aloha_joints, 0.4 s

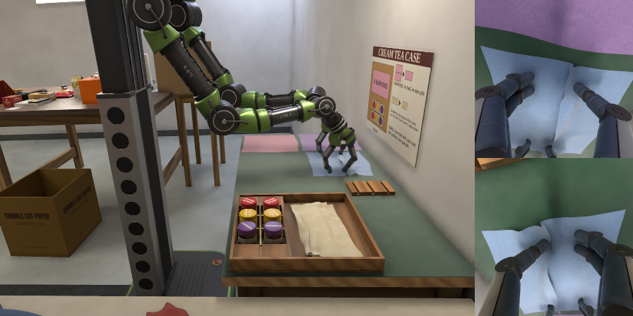R joints -13 23 74 -15 -58 -158, 671 -106 18, 2 -1 -100, -100 9 -2, 35, tips 0 -15 146, 12 38 146, -12 37 146. L joints -16 26 70 -14 -58 -158, 674 71 17, 0 -1 -100, 100 4 0, 57, tips 0 38 146, 12 -36 147, -12 -36 147. Torso joints 670. Base. Camera 388 -1215 487, -7 93 -35, 100 6 -5
[-0.284, 0.451, 1.224, -0.242, -1.012, -2.755, 0.45, 0.000, 0.038, 0.146, 0.012, -0.036, 0.147, -0.012, -0.036, 0.147, -0.235, 0.408, 1.288, -0.257, -1.018, -2.757, 0.28, 0.000, -0.015, 0.146, 0.012, 0.038, 0.146, -0.012, 0.037, 0.146, 0.670, 0.000, 0.000, 0.000]

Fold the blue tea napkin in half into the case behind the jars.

[-0.285, 0.446, 1.222, -0.244, -1.004, -2.751, 0.49, 0.000, 0.039, 0.146, 0.012, -0.041, 0.147, -0.012, -0.040, 0.147, -0.235, 0.410, 1.275, -0.253, -1.023, -2.759, 0.23, 0.000, -0.009, 0.145, 0.012, 0.038, 0.146, -0.012, 0.038, 0.146, 0.669, 0.000, 0.000, 0.000]
